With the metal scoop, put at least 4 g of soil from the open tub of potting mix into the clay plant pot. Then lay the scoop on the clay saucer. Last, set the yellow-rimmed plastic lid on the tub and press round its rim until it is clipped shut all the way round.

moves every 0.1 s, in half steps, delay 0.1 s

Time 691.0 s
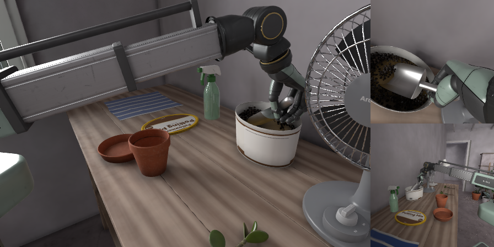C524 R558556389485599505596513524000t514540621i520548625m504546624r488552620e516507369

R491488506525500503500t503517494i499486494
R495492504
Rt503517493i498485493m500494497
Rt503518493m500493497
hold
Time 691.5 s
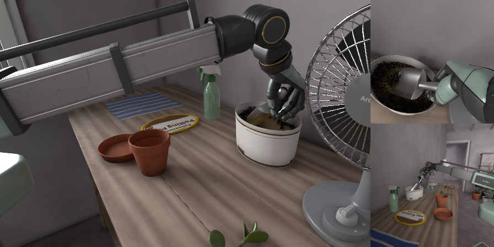C524 R557555390484598515596512526000t514541622i522546624m504546624r488552620e515507366

Rt504519492i497486493
hold
hold
Ri498484492
hold
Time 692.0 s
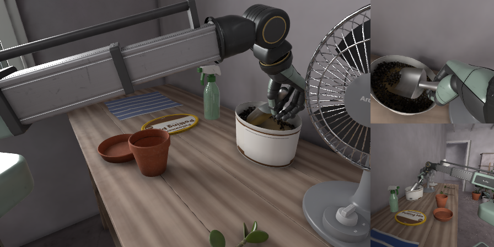C524 R557555390484597515596512526000t513542622i521547625m503545624r488552620e515507365

hold
Rt505518492
hold
hold
hold
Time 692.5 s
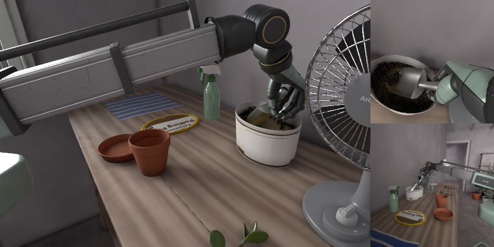C524 R557555390484597515596512526000t513542622i521547625m503545624r488552620e515507366

hold
Rt506518492
hold
hold
hold
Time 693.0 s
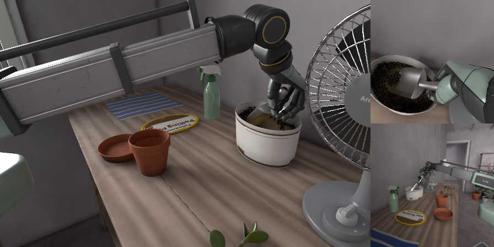C524 R557555390484597515596512526000t514542622i521547625m503545624r488552620e515507366

hold
hold
hold
hold
hold
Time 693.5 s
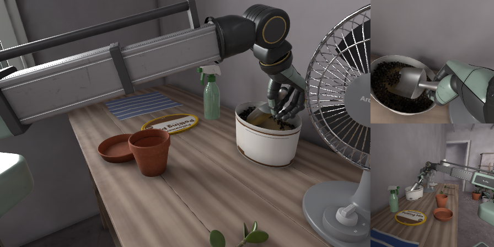C524 R557555390484597515596512526000t514542622i521547625m503545624r488552620e515507366

hold
hold
hold
Rt506519492
hold
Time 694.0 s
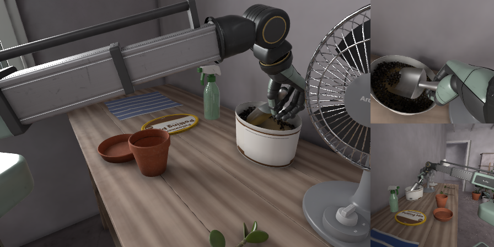C524 R557555390484597515596512526000t514542622i521547625m503545624r488552620e515507366

hold
Rt507518492
hold
hold
Ri497483492
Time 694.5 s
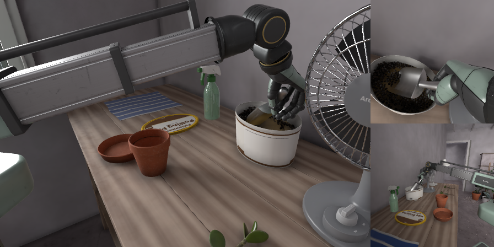C524 R557555390484597515596512526000t514543622i522548625m503545624r488552620e515507366

hold
hold
hold
hold
hold
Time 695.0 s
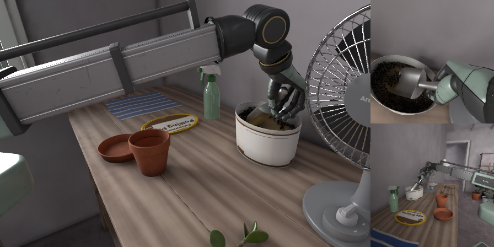C524 R557555390484598515596512526000t514543622i522548625m503545624r488552620e515507366

hold
Rt507519492
hold
hold
hold
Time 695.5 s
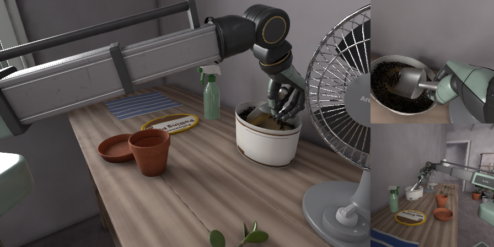C524 R557555390484598515596512526000t514543622i522548625m503545624r488552620e515507366

hold
hold
hold
hold
hold
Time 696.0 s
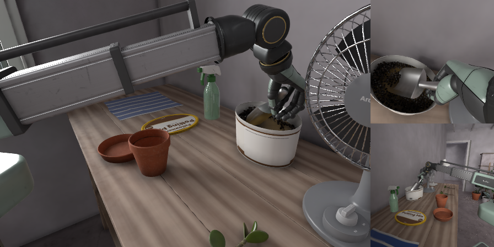C524 R557555390484598515596512526000t514543622i522548625m503545624r488552620e515507366

Rt508519491
hold
hold
hold
hold
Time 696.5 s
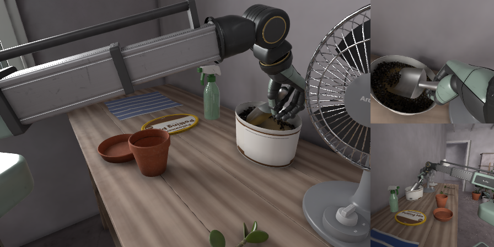C524 R557555390484598515596512526000t514543622i522548625m503545624r488552620e515507366

hold
hold
hold
hold
hold
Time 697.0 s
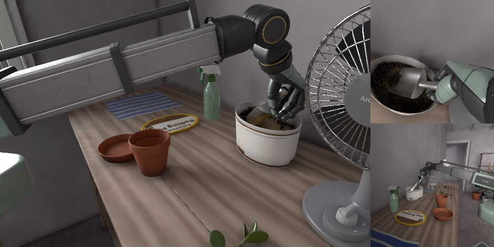C524 R557555390484598515596512526000t514543622i522548625m503545624r488552620e515507366

hold
hold
hold
hold
hold
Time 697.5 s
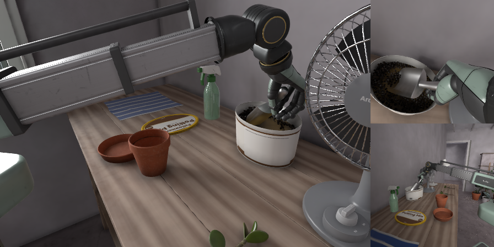C524 R557555390484598515596512526000t514543622i522548625m503545624r488552620e515507366

hold
Rt509519491
hold
hold
hold
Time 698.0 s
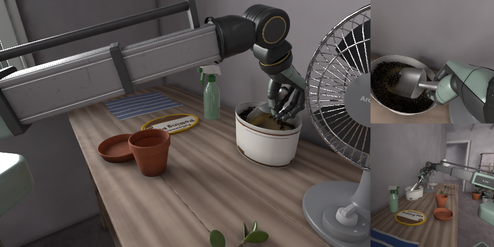C524 R557555390484598515596512526000t514543622i522548625m503544624r488552620e515507366

hold
hold
hold
hold
hold
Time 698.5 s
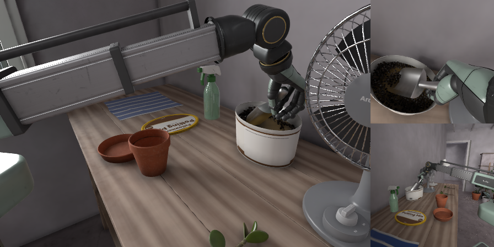C524 R557555390484598515596512526000t514543622i522548625m503544624r488552620e515507366

hold
hold
hold
hold
hold
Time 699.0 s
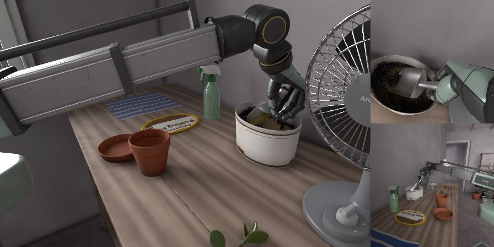C524 R557555390484598515596512526000t514543622i522548625m503544624r488552620e515507366

hold
hold
Ri497482491
hold
hold
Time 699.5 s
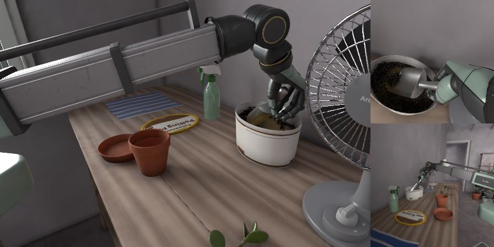C524 R557555390484598515596512526000t514543622i521548625m503544624r488552620e515507366

Rt510519491i497482491
hold
hold
Rt509519491
hold
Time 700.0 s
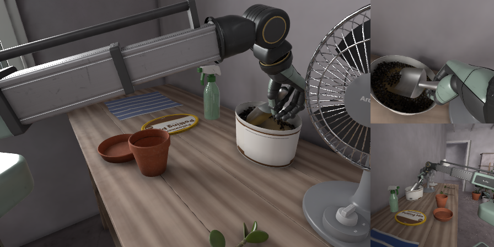C524 R557555390484597515596512526000t515543622i522548625m503544624r488552620e515507366

hold
hold
hold
hold
hold
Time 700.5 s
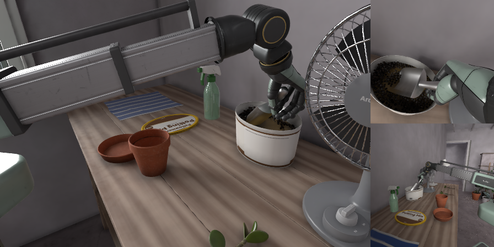C524 R557555390484597515596512526000t515543622i522548625m503544624r488552620e515507366

hold
hold
hold
Rt510519491
hold
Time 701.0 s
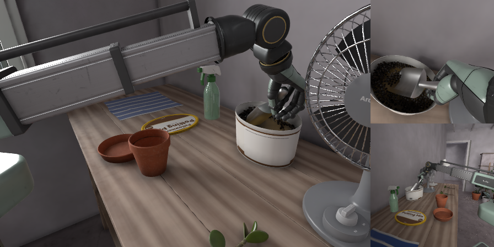C524 R557555390484597515596512526000t515543622i522548625m503544624r488552620e515507366

hold
hold
hold
hold
Ri497481491
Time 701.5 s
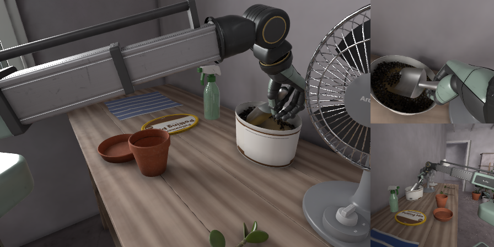C524 R557555390484597515596512526000t515543622i522548625m503544624r488552620e515507366

hold
hold
R499500502497500498500i498482491
R498504503489500494500
R497508508482502491500
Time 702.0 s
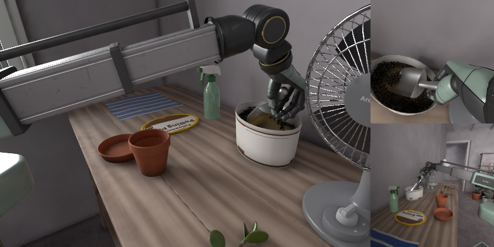C524 R557555390485598514596511525000t515543622i521549625m503544624r488552620e515507366

R496512509474504488500t503517492i498484492
R497514510470504487500
R500514507468504486500
R501514506468504486500
R500514503468504486500t503510496i498488495m501497499r500501501
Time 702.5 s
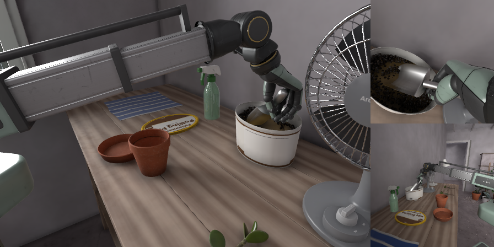C524 R557558391492600497597508522000t514544622i521548625m503544624r488552620e511508375

R500514503468504486500t503512495i498487494
R500514503468504486500t503514494i498485493m502496498r500499500
R500514503468504486500t504517492i499483492m502495497
R500514503468504486500
R500512503474504488500i496486493r500499500
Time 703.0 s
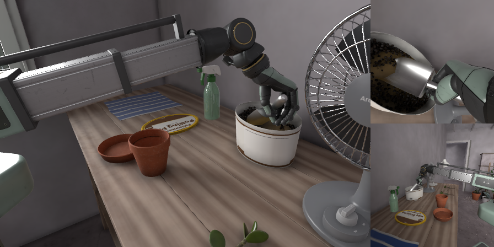C524 R557561391501597475598503517000t515544622i523548625m505545625r488551620e507512385

R502510501479504492500
R502506501486502495500
Ri497484493r500499500
hold
hold
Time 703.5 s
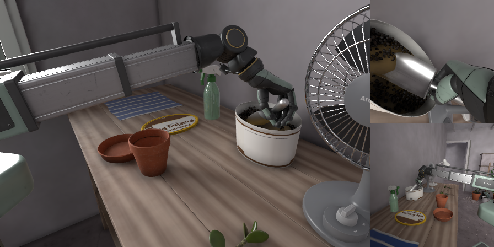C524 R558562391506593463599500515000t515544622i523549625m506545625r488550621e505516392

Rr500499500
Rt502518492
hold
Rr500499500
hold
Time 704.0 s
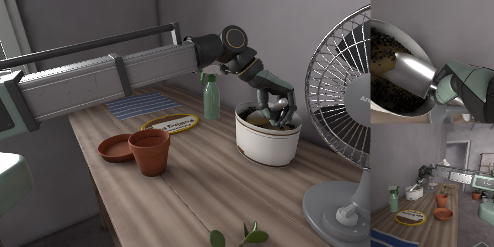C524 R558562391506593463599500515000t515543622i523548625m506545625r488549621e505516392

Rt503518492
Rr500499500
hold
Ri500505502m499503500r501496497
Rm499493495r502491495
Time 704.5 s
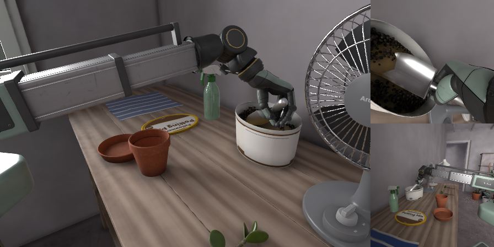C524 R558562391506593463599500515000t515544622i523548625m506545625r488548620e505516392

Rt502516493i499502501m500490494r502491495
Rt501512494m499491494r502491494
Rt500511495i499499500m498491494r501492494
Rt502515493i499502501m500491494r501492494
Rt502514493m500491494r501494494
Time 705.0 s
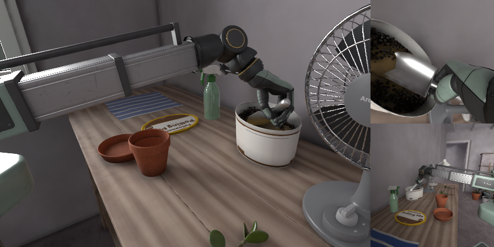C524 R558562391506593463599500515000t517547621i523555627m505544623r491534611e505516392

Ri499502500
Ri499501500m500493494r500498496
Rt501509495r500497496
Rt501508496i499500500m500495495r500497495
Rt501507497i499500500m500495495r500497495
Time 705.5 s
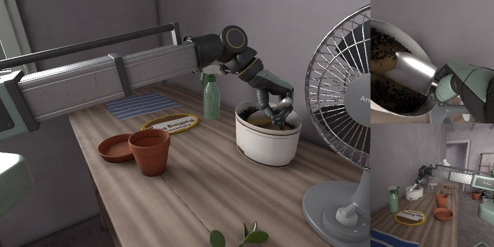C524 R558562391506593463599500515000t517552619i522561628m505537618r491528604e505516392

Ri499501500m500495495r500497496
Rt501506497m500495495r501498496
hold
hold
hold
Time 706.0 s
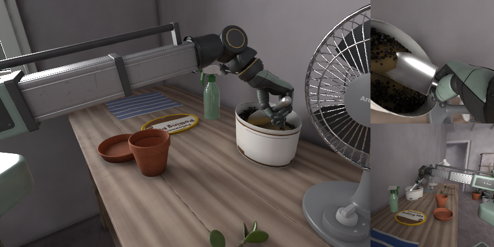C524 R558562391506593463599500515000t517553618i521563628m505535614r492525598e505516392

hold
hold
hold
hold
hold
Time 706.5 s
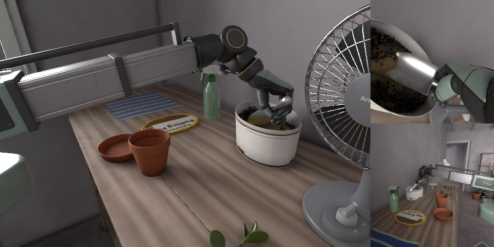C524 R558562391506593463599500515000t517554618i521563628m505535614r492525598e505516392

hold
hold
hold
hold
hold
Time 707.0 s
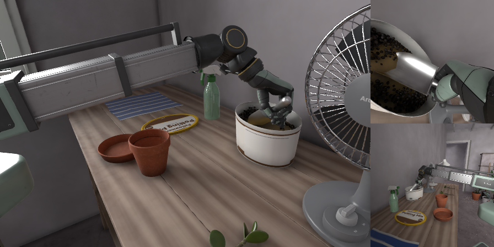C524 R558562391506593463599500515000t517554618i521563628m505535614r492525598e505516392

hold
hold
hold
hold
hold
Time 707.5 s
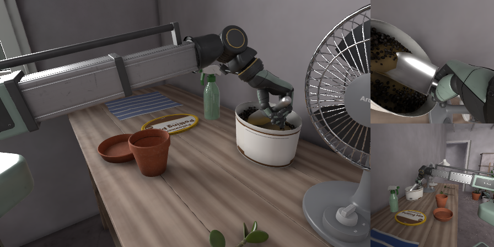C524 R558562391506593463599500515000t517554618i521563628m505535614r492525598e505516392

hold
hold
hold
hold
hold
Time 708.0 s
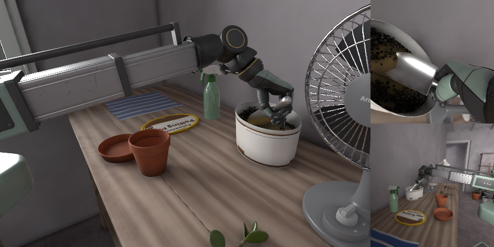C524 R558562391506593463599500515000t517554618i521563628m505535614r492525598e505516392

hold
hold
hold
hold
hold
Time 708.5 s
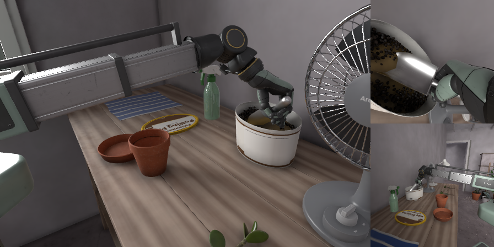C524 R558562391506593463599500515000t517554618i521563628m505535614r492525598e505516392

hold
hold
hold
hold
hold
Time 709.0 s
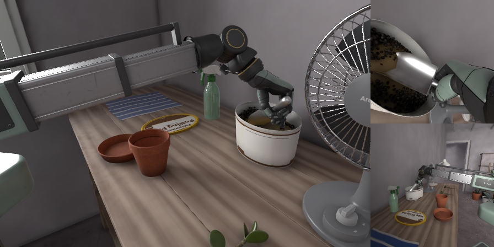C524 R558562391506593463599500515000t517554618i521563628m505535614r492525598e505516392

hold
hold
hold
hold
hold
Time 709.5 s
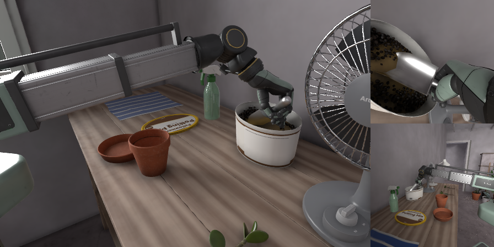C524 R558562391506593463599500515000t517554618i521563628m505535614r492525598e505516392

hold
hold
hold
hold
hold
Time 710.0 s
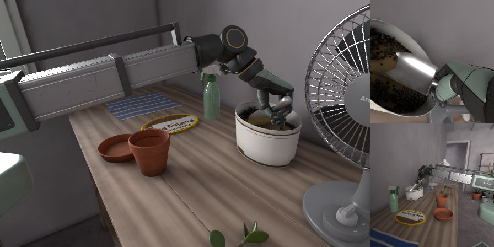C524 R558562391506593463599500515000t517554618i521563628m505535614r492525598e505516392

hold
hold
hold
hold
hold
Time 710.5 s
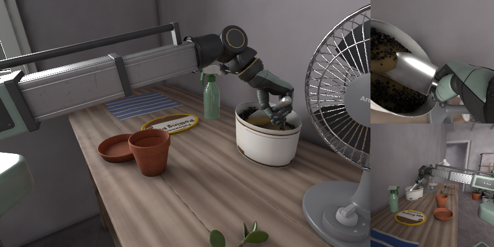C524 R558562391506593463599500515000t517554618i521563628m505535614r492525598e505516392

hold
hold
hold
hold
hold
